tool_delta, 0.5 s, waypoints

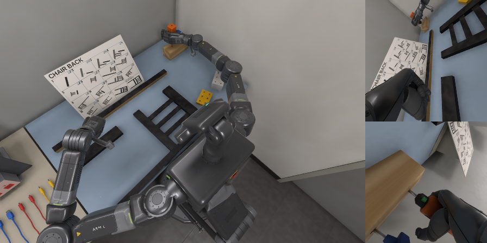R -35 787 1010, -43 10 90, -89 11 -44, 64, tips 15 7 124, 21 87 125, 4 86 125, -13 87 122, -27 89 109. L -334 777 304, -25 97 5, -20 0 -98, 0, tips 21 -44 80, 18 -48 125, 6 -43 75, -10 -40 66, -23 -39 60. Base. Camera 930, 6 90 43, 100 -7 0

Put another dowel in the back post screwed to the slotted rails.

R471497397500500500501t500500500i500500500m500500500r500500500l500499500 L500500500t500499500i499500500m500500500r500500500l500500500 B500500500
